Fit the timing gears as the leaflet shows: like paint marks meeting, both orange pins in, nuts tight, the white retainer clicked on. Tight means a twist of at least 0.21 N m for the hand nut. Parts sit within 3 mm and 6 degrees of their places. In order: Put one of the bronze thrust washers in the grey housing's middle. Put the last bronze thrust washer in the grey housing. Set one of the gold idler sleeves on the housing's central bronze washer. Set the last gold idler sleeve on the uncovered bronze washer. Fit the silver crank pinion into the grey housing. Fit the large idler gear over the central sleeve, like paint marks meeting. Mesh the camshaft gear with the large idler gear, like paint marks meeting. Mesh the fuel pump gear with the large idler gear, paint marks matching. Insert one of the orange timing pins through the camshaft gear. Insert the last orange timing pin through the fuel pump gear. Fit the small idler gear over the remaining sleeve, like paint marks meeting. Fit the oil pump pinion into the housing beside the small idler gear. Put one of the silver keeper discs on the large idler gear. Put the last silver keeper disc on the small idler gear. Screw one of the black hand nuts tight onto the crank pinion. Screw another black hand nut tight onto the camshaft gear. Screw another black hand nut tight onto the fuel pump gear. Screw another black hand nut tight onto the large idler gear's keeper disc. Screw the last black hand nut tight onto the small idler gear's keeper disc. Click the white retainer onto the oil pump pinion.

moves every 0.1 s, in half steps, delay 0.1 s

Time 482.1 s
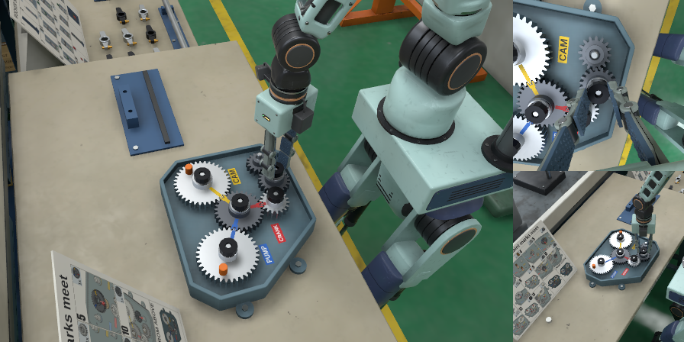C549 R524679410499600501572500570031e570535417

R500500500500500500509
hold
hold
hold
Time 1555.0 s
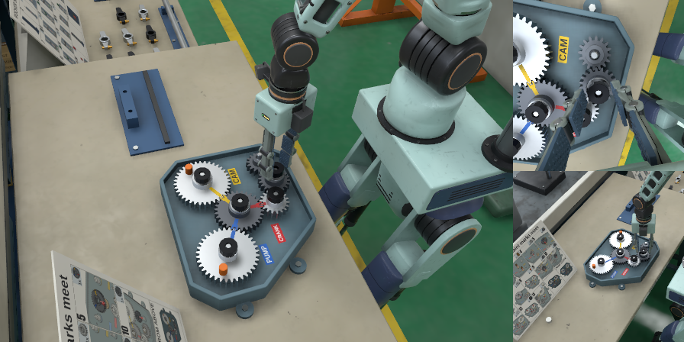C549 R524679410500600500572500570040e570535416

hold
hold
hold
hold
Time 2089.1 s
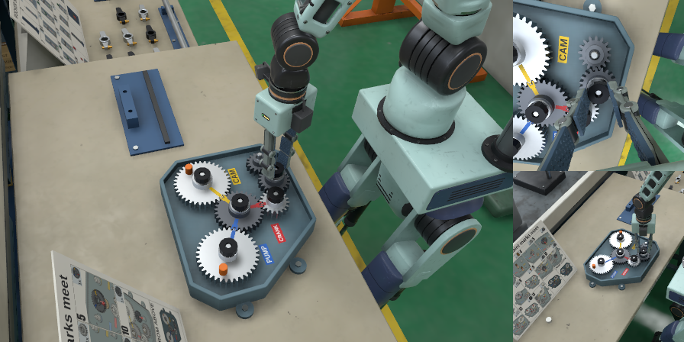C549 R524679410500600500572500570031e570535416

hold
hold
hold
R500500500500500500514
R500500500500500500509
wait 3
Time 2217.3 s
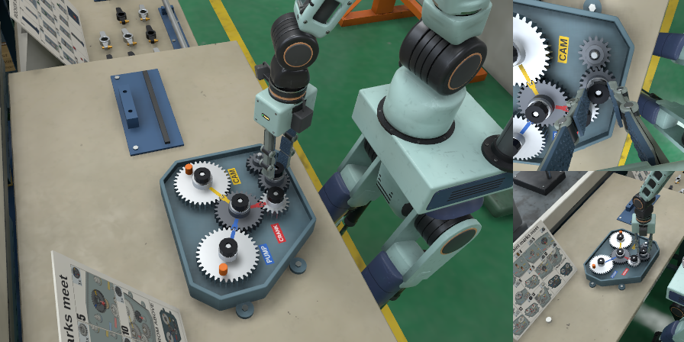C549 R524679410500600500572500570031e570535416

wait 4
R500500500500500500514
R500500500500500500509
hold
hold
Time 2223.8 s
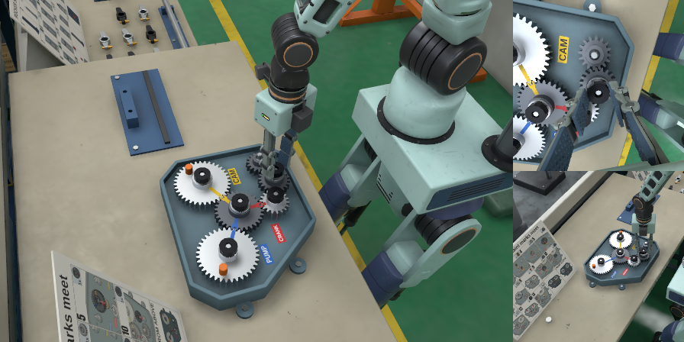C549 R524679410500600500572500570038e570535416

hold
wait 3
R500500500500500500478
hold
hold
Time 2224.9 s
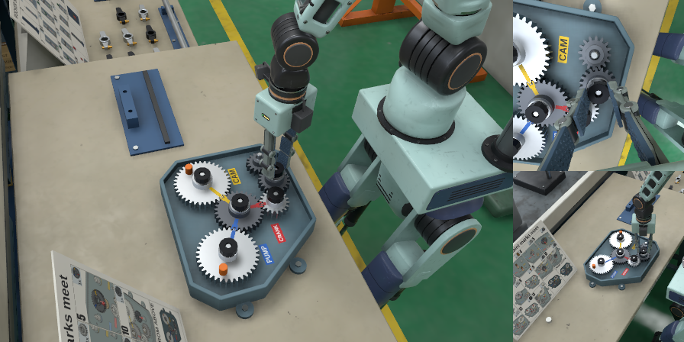C549 R524679410500600500572500570031e570535416

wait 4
R500500500500500500514
R500500500500500500509
hold
hold
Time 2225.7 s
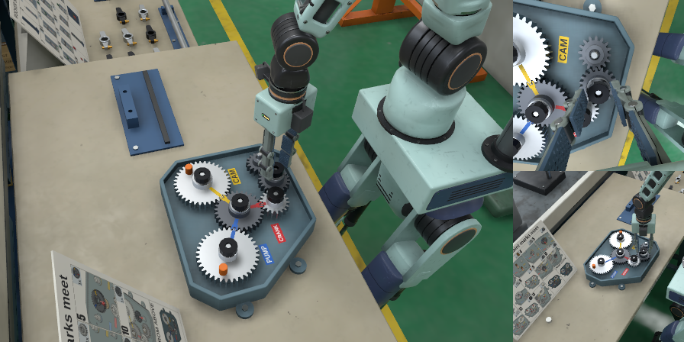C549 R524679410500600500572500570041e570535416

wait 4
R500500500500500500478
hold
hold
hold
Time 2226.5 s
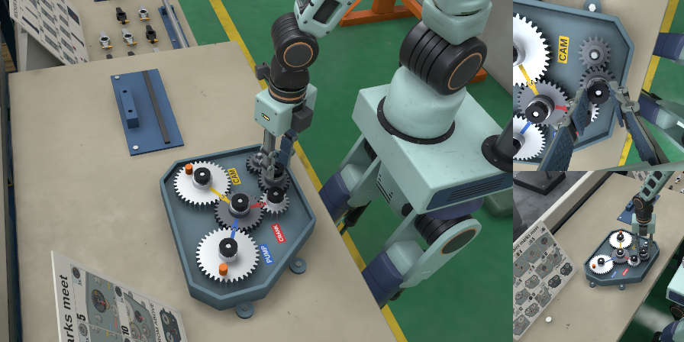C549 R524679410500600500572500570032e570535416

hold
hold
hold
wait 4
R500500500500500500515
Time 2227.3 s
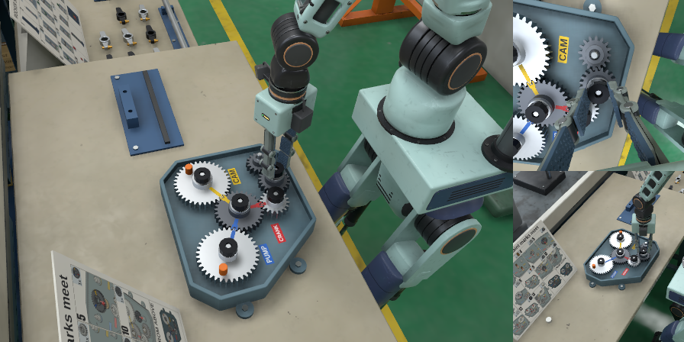C549 R524679410500600500572500570031e570535416

R500500500500500500509
hold
hold
hold
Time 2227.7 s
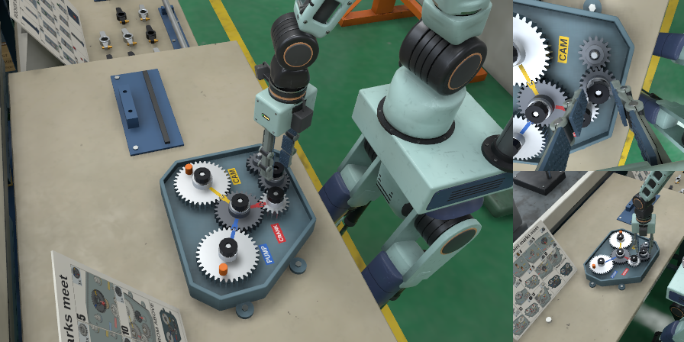C549 R524679410500600500572500570040e570535416

hold
hold
hold
R500500500500500500478
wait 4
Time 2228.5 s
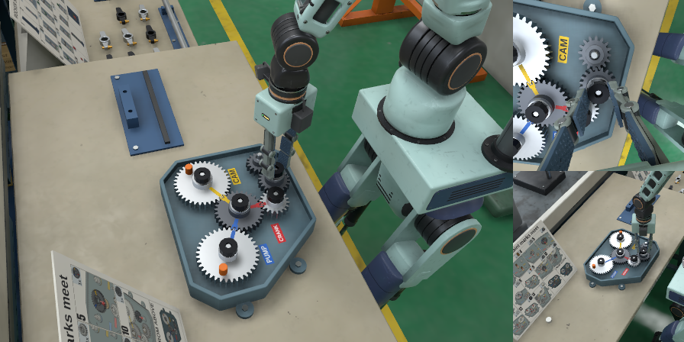C549 R524679410500600500572500570032e570535416

hold
hold
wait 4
R500500500500500500515
R500500500500500500509
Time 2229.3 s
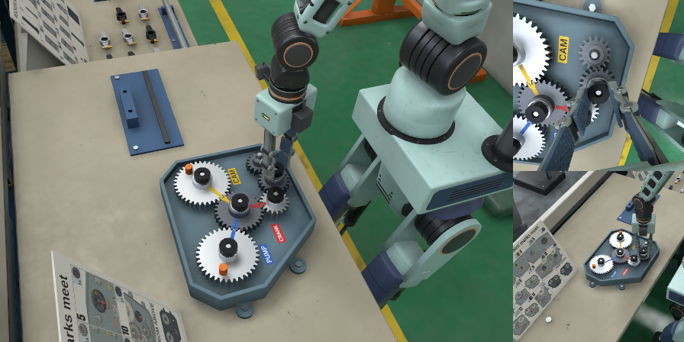C549 R524679410500600500572500570031e570535416

hold
hold
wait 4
R500500500500500500478
hold
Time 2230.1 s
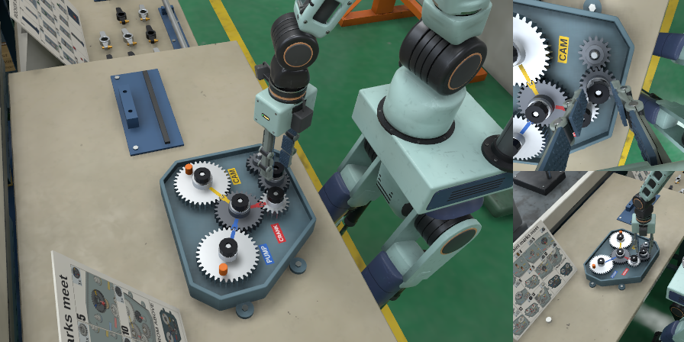C549 R524679410500600500572500570041e570535416

hold
hold
hold
hold
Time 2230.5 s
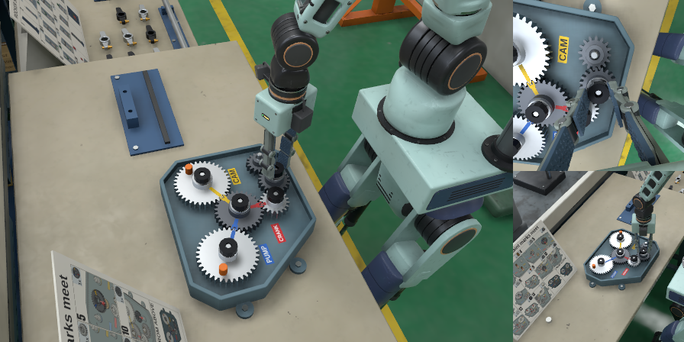C549 R524679410500600500572500570032e570535416

hold
hold
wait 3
R500500500500500500515
R500500500500500500509
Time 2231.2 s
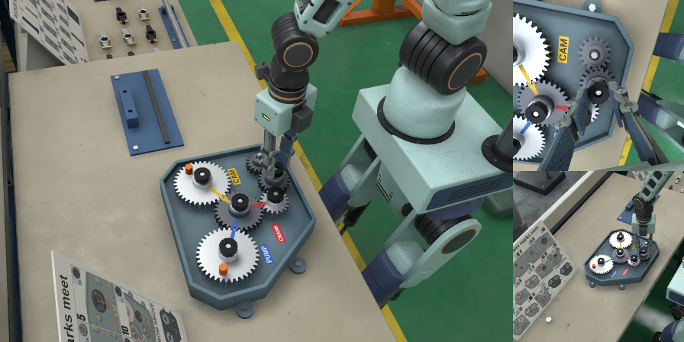C549 R524679410500600500572500570031e570535416

hold
hold
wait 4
R500500500500500500478
hold
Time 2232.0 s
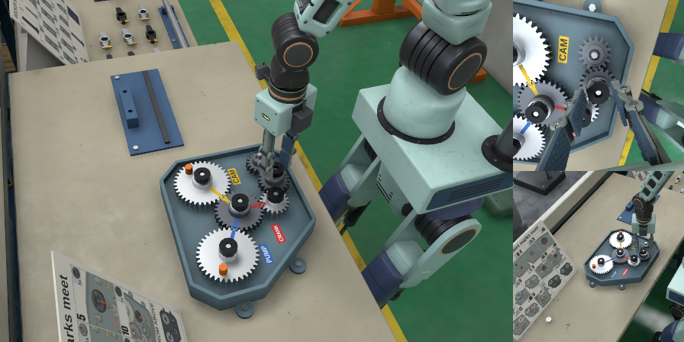C549 R524679410500600500572500570040e570535416

hold
hold
hold
hold
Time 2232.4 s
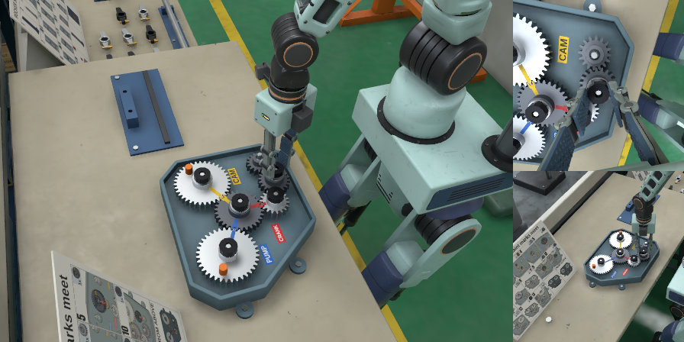C549 R524679410500600500572500570032e570535416

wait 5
R500500500500500500515
R500500500500500500509
hold
hold
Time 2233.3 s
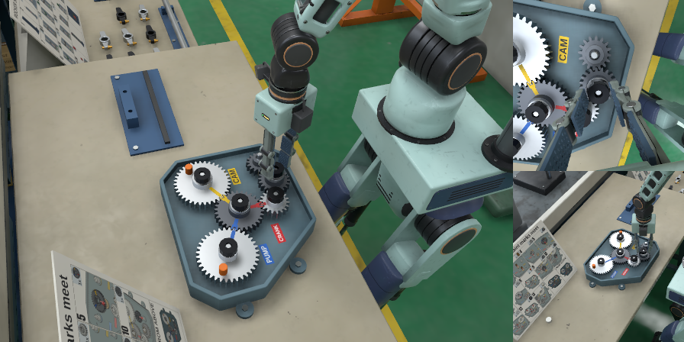C549 R524679410500600500572500570041e570535416

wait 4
R500500500500500500478
hold
hold
hold
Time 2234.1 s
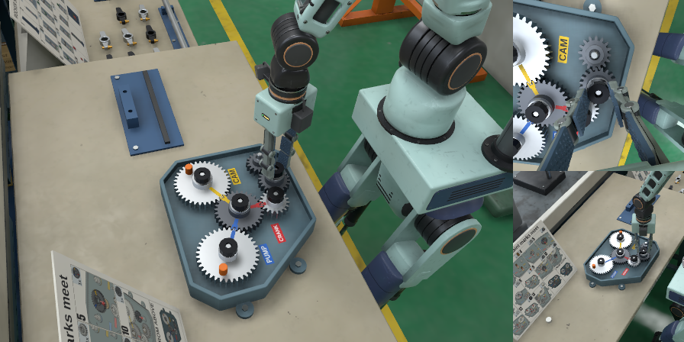C549 R524679410500600500572500570032e570535416

hold
hold
hold
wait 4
R500500500500500500514
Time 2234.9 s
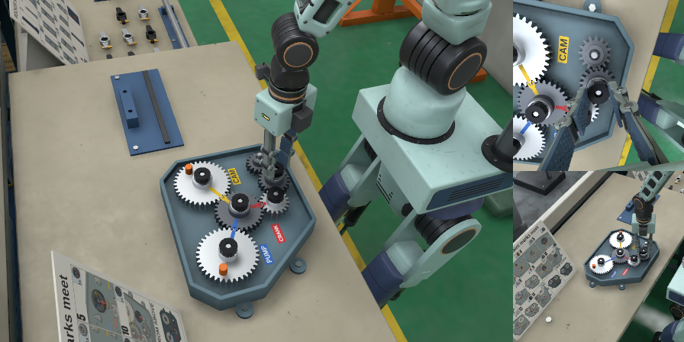C549 R524679410500600500572500570031e570535416

R500500500500500500509
hold
hold
hold
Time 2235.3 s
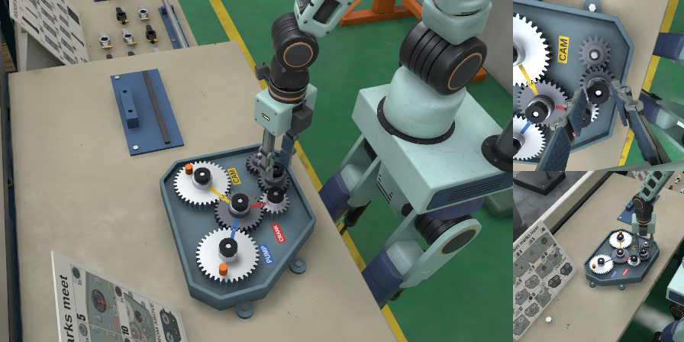C549 R524679410500600500572500570041e570535416

hold
hold
hold
R500500500500500500478
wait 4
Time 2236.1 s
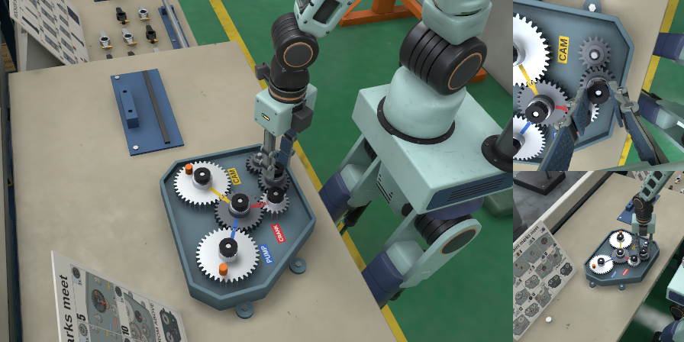C549 R524679410500600500572500570032e570535417

hold
hold
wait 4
R500500500500500500515
R500500500500500500509
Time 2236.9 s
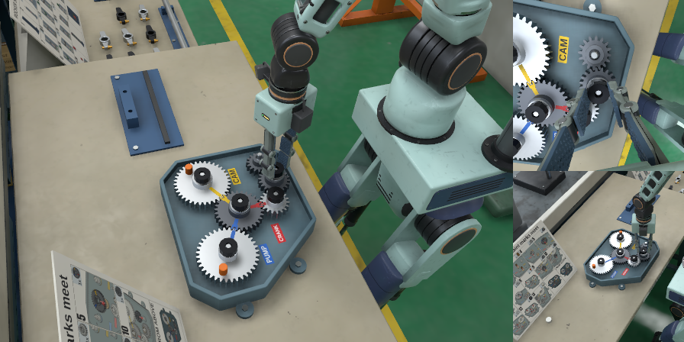C549 R524679410500600500572500570031e570535416

hold
hold
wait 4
R500500500500500500478
hold
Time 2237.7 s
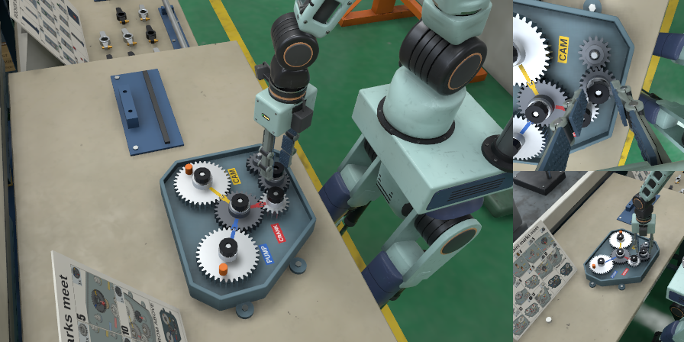C549 R524679410500600500572500570041e570535416

hold
hold
hold
hold
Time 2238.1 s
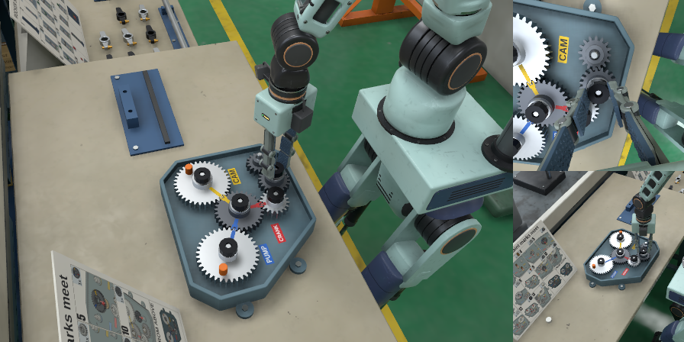C549 R524679410500600500572500570032e570535416

hold
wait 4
R500500500500500500515
R500500500500500500509
hold
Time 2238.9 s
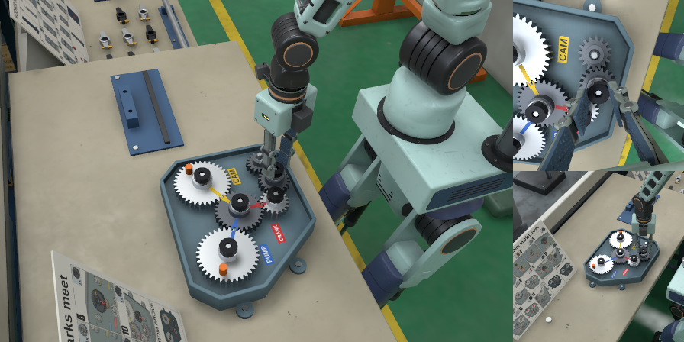C549 R524679410500600500572500570033e570535416

hold
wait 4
R500500500500500500478
hold
hold
